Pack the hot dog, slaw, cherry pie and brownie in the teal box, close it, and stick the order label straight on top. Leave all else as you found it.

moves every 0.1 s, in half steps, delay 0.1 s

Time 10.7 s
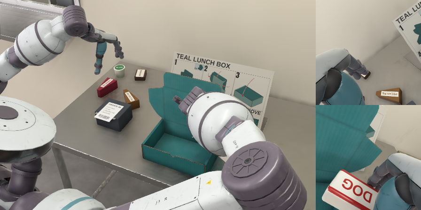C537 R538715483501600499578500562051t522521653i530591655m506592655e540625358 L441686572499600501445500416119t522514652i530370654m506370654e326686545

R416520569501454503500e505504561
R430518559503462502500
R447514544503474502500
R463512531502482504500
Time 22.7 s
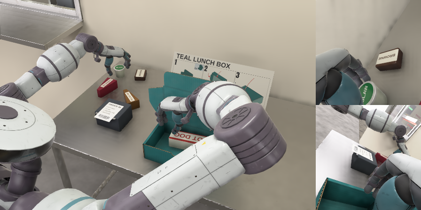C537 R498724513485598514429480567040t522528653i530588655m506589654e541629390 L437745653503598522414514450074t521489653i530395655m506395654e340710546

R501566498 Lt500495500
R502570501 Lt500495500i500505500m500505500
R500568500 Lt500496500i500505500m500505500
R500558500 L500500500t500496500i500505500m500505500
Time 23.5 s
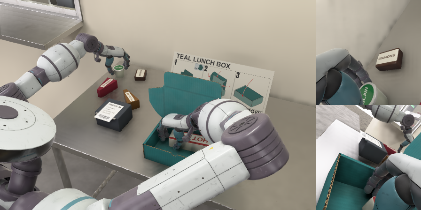C537 R499744514485598514429479567040t522528653i530588655m506589654e546640396 L437745654503597522414514450053t522480653i530406655m506406655e340710546

R518500512500514500500 Lt500498500i500502500m500501500
R517498511501514498500m500499500 Lt500492499i500504499m500501499
Lt501486498i500507499m500502499
R499496502 Lt501485498m500504499
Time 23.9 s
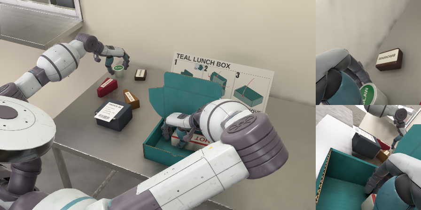C537 R502745516486598515435479574040t522528653i530588655m506589655e546639396 L437745654503598522414514450050t522479653i530409655m506408655e340710546

R489484498 Lt501485498i500510498m500506499
R486472496 Li500511498
R489476495
Lt501485498
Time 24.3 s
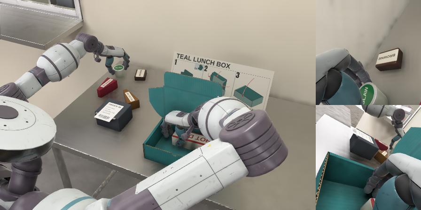C537 R501742516487598516436479574040t522528653i530588655m506588655e544636395 L437745654503598522414514450047t522477653i530409655m506410654e340710546

R500500500
hold
R500498500 L500496500
R500488500 L500478500
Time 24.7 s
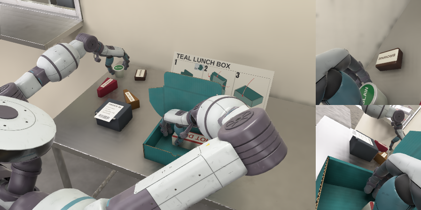C537 R501741516487598516436479574040t522528653i530588655m506588655e544635395 L437745654503598522414514450047t521477653i530409655m506410654e340710546

R500474500 L501454496
R500460500e493484488 L500428481500502500500
R501450498 L499414458500504500500
R506444494500502500500 L497414424500508500500
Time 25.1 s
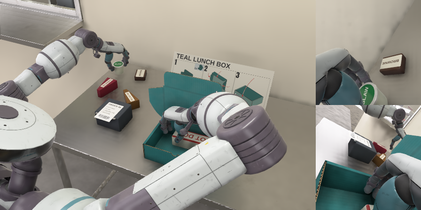C537 R501735516487598516436479574040t522528653i530588655m506588655e543632392 L437735651503598522414514451047t521477653i530409655m506410654e337706546

R513438487500504500500 L498424394500512500500e427480491
R529448471500506500500 L495432380497516501500
R545458453500508500500 L496430375497516501500
R557468442497510501500 L499430375497516501500
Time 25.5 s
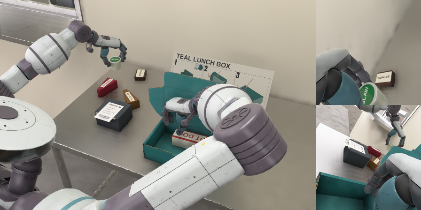C537 R504725513487598516438479576040t522528653i530588655m506588655e541627386 L437721634505597523411514457047t521477653i530409655m506410654e326703544

R561468440497510501500 L500434373497516501500
R561468440498510499500 L500440373497516501500e454480486
R559470439498510499500 L498444372497514501500e458478487
R559470439498512499500 L501452367497514501500e464482489
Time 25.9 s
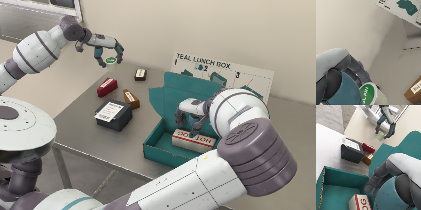C537 R517717500489598517445479581040t522528653i530588655m506588655e540623366 L436706605507597522406514468047t521477653i530409655m506410654e312699541

R559470439498512499500 L505460365497514501500e471486490
R561470440498510499500 L506474363496514499500e475490491
R560468441498510499500 L509482362496514499500e479492491
R561470440496512499500 L516500362496514502500e491498496
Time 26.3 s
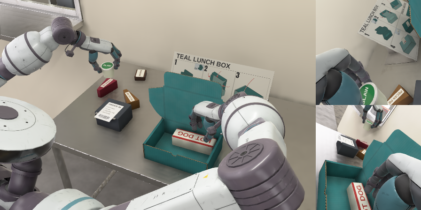C537 R528711488490598518450479584040t522528653i530588655m506588655e538623355 L437699581509597522404515476047t521477653i530409655m506410654e307697539

R559470439496512499500 L529510364497514501500e502500501
R559470439497510498500 L548522372497516501500
R561470440498510499500e483502441 L568526382497516501500
R561470440498510499500e483502446 L586530394497518501500
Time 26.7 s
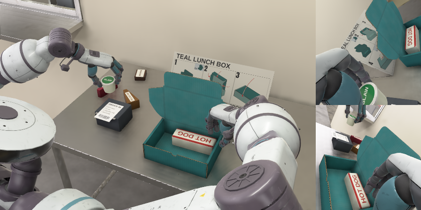C537 R540705476491598518457480588040t522528653i530588655m506588655e534622341 L442700553511597521402514485047t521477653i530409655m506410654e307697539

R561472440498510499500e482500447 L597532403497518501500
R560470441497512498500e479498452 L602532409497520501500
R558470440496512499500e479498455 L605530416500518500500
R558470440497510501500e479498460 L609532421500518500500
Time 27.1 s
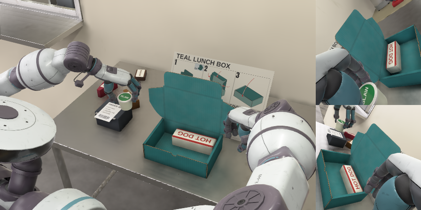C537 R553699463493598518464481591040t522528653i530588655m506588655e531623330 L461706532513598518401514497047t521477653i530409655m506410654e326700545

R557470442498510499500e481496464 L611530425498518499500t502485497i499510498
R552476446498510499500e482498469 L612532428498518499500
R545476453498508499500 L609528433501518498500
R537482462498506499500 L601528442501516498500
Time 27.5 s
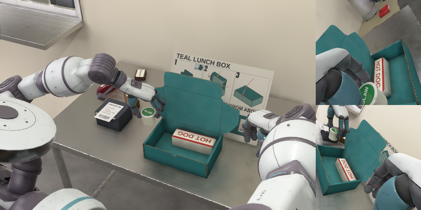C537 R564693451495598518471482594040t522528653i530588655m506588655e527623321 L484713516515598516401513510047t522477653i530409655m506411654e350704547

R531484470498506499500 L587524452498514499500
R524488475 L566518465498510499500e565508492
R519490479498504499500 L544512476499508497500
R510492488 L522504488
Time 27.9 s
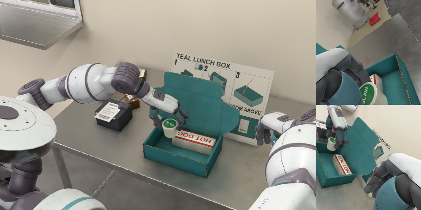C537 R571690444496598517475482595040t522528653i530588655m506588655e525623318 L503718505516598514403513519047t522477653i530409655m506411654e370707546

L507500497
hold
hold
R500502500 L499516502
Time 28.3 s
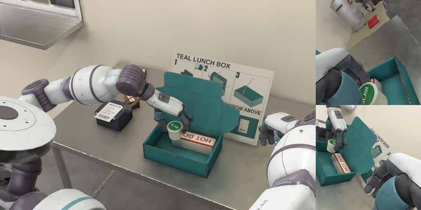C537 R572688443496599517476483596040t522528653i530588655m506588655e524623318 L505719504517598514403514521047t522477653i530409655m506411654e373707545

L499534502
L498546503
L501546503
L499550502
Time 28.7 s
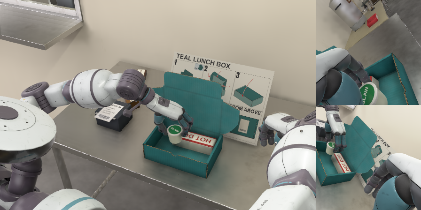C537 R572689443496599517476483596040t522528653i530588655m506588655e524623317 L505724504517598514403514521047t522477653i530409655m506411654e371711545

L500554500
L500554500e489524495
L500554500e489524495
L500548500e491522496
